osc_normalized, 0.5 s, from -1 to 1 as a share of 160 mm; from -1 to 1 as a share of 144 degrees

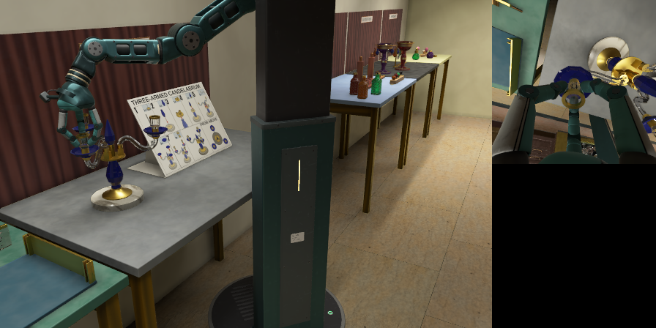R -56 598 247, 1 -1 -100, 53 -85 2, 24, tips 0 -20 151, 17 10 151, -18 10 151. Base. Camera -1264 519 587, 89 -29 -35, -31 -95 -2

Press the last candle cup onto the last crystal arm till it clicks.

[-0.009, 0.010, 0.023, 0.000, -0.001, 0.003, 0.85, 0.000, -0.172, 0.101, 0.197, 0.097, 0.137, -0.216, 0.097, 0.151, 0.000, 0.000, 0.000]
